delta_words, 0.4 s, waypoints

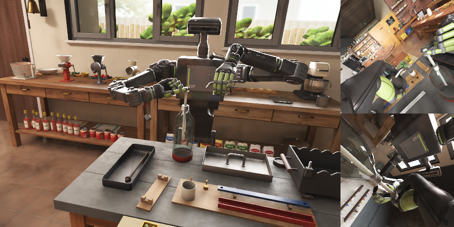R 74 206 942, 88 -27 -39, 39 -2 92, 2, tips 15 34 124, 16 58 126, 6 45 64, -10 43 57, -21 42 52. L 211 208 921, -15 95 -28, 44 31 84, 35, tips 16 -19 125, 21 -70 126, 4 -68 125, -13 -62 122, -28 -63 109. Base. Camera 540, 1 32 95, 100 -4 0

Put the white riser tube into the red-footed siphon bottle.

R left 1 down 62 away 3 tipaway 0 close 2t502507498i501493497m500500499r500500500l500500500 L right 0 close 15t502462487i499526491m501514495r500500500l500500500 B500500500
